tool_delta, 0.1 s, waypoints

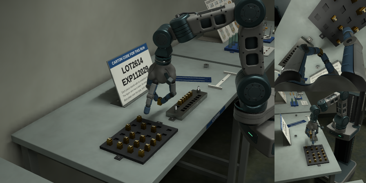R 73 608 1241, -5 99 13, -84 -11 54, 9, tips 0 -14 156, 98 0 156, 0 14 157, -98 0 156. Base. Camera 1604, -1 42 91, 100 3 0

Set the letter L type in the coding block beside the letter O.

R426477503498498501491t500525482i500500500m500460467r500500500 B500500500
